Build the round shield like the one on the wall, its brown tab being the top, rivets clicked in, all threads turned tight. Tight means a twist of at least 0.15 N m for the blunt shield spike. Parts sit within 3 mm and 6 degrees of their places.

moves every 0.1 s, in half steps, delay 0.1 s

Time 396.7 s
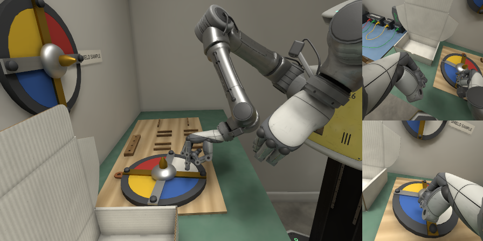C520 R502589391460588474413474543000t522548587i519552635m506547580r489544572e527484439 L536552345490580559576468557000t522452587i519448635m506453580r489457572e612506260

R549532536499510496500
R525538519
R508536507501502498500
R501532503
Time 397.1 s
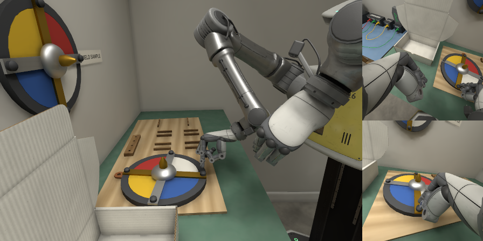C520 R513595399461589476416477549000t522548587i519552635m506547580r489544572e526488436 L536552345490580559576468557000t522452587i519448635m506453580r489457572e612506260

R501528503
R503520503
hold
hold
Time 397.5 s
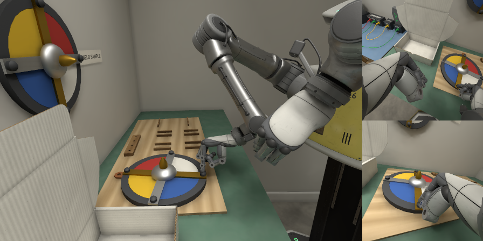C520 R513598399461589476416476549000t522548587i519553635m506547580r489544572e524492434 L537551345490580559576468557000t522452587i519448635m506453580r489457572e612506260

hold
R499522502i499499499
R499526502
R499530502i499499499
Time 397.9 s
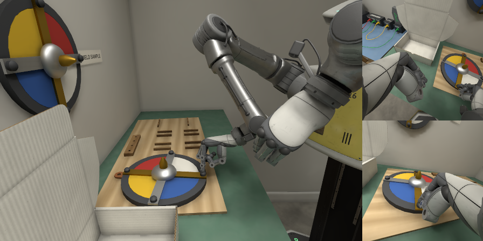C520 R513598399460589476416476549000t522548587i519552635m506547580r489544572e524492434 L537552345490580559576468557000t522452587i519448635m506453580r489457572e611506260

R499532502i500498499
R499534502i500497499
R499532502i499498500
R501524503i500497499
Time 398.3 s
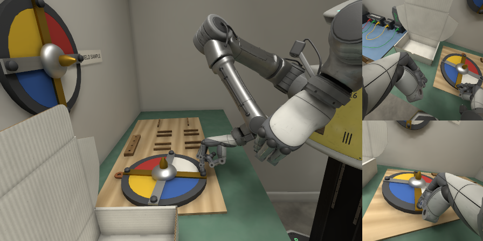C520 R513598399460588476417475549000t522548587i519552634m506547580r489544572e524492433 L537552345490580559576468557000t522452587i519448635m506453580r489457572e611506260

R501514503i500497499
R503502503i500496499
R505486504i500497499e507480509
R502462507i500498499e515462522
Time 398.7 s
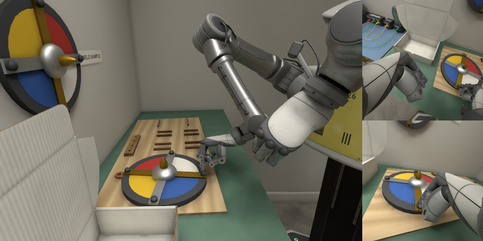C520 R513598399462589476416477549000t522548587i519550634m506547580r489544572e524491434 L536552345490580559576468557000t522452587i519448635m506453580r489457572e611506260

R497446514i500501500e518450540
R482456532498508499500e510464550
R465478551497516501500
R447494573499522502500
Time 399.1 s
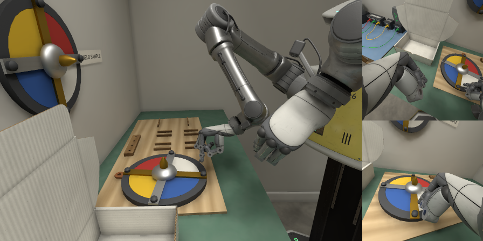C520 R511589403461589477418477552000t522547587i519548633m506547580r489544572e528483441 L537551345490580559576468557000t522452587i519448635m506453580r489457572e612506260

R439502584499526502500
R436502592499528502500
R438502593499528502500e496506571
R439500591499526502500e495518581
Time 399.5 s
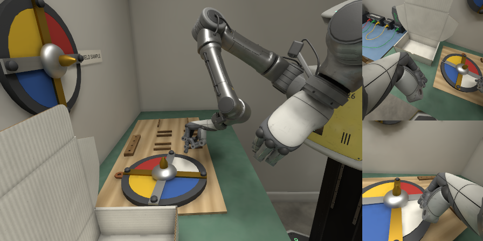C520 R497590420457589484429477566000t522547587i519548633m506547580r489544572e526483456 L536552345490580559576468557000t522452587i519448635m506453580r489457572e612506260

R441502585501526504500e489530585
R452516570501520503500e486538565
R466530549499514502500e482546540
R483536524499508502500e477550524
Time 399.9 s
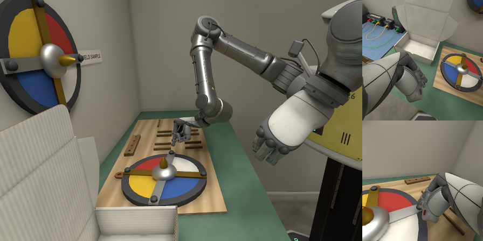C520 R486592437454588491440477577000t522547587i519548633m506547580r489544572e524488473 L536552346490580559576468557000t522452587i519448635m506453580r489457572e612506260

R495534507e478546507
R502532501
R501526498
R502520501
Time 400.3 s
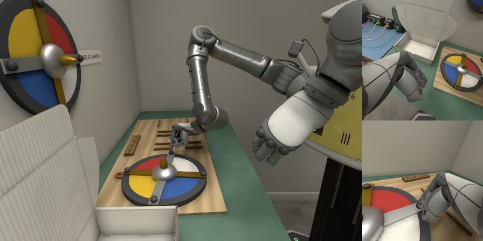C520 R484598438452588492442476578000t522547587i519548633m506547580r489544572e521496475 L536552345490580559576468557000t522452587i519448635m506453580r489457572e612506260

Ri499503501
hold
Ri499503501
Ri499504501
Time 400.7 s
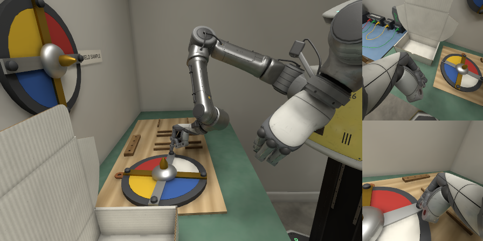C520 R484598438452587492443475578000t522547587i519549634m506547580r489544572e520497475 L537552345490580559576468557000t522452587i519448635m506453580r489457572e612506260

R499518502
R499524502
R497528501i499503501
R497530501
R497534501
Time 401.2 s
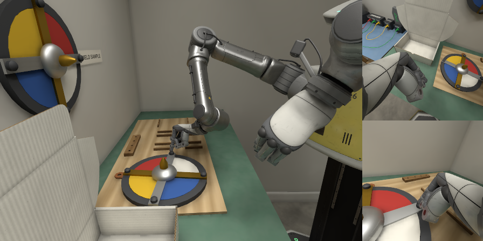C520 R484599438451587492443475578000t522547587i519549634m506547580r489544572e520497475 L537551345490580559576468557000t522452587i519448635m506453580r489457572e612506260

Ri499503501
Ri499504501
hold
hold
R497504501
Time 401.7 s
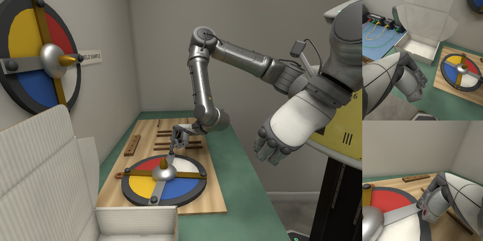C520 R484599438451587492443475578000t522547587i519549634m506547580r489544572e520497474 L537552345490580559576468557000t522452587i519448635m506453580r489457572e611506260

R499472504
R497438516i499505501
R500414530i500502501
R495418551i500501500
